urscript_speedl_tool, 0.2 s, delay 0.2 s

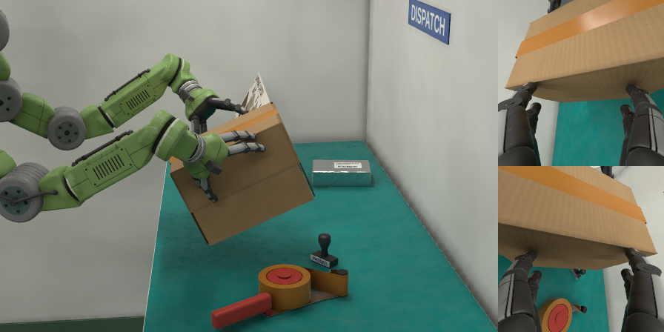R -49 511 1484, 46 51 72, 70 -71 6, 126, tips 18 -74 146, 18 75 146, -18 74 147, -18 -74 147. L -66 511 1718, 56 51 -65, -70 71 -4, 126, tips 19 76 146, 18 -74 146, -18 -74 147, -18 74 147. Base. Camera 765, -1 32 95, 100 2 0

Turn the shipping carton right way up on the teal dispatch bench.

speedl(in_tool([0.016, 0.070, -0.015, -0.48, 0.06, -0.52]), a=5) # right
rq_move(16) # right
set_thumb([0.000, 0.000, 0.000]) # right
set_index([0.000, 0.000, 0.000]) # right
set_middle([0.000, 0.000, 0.000]) # right
set_ring([0.000, 0.000, 0.000]) # right
speedl(in_tool([0.018, -0.070, -0.013, 0.50, 0.05, 0.53]), a=5) # left
rq_move(15) # left
set_thumb([-0.002, -0.006, 0.003]) # left
set_index([0.000, 0.002, 0.005]) # left
set_middle([0.000, 0.000, 0.000]) # left
set_ring([0.000, 0.000, 0.000]) # left
set_base([0.000, 0.000, 0.00])
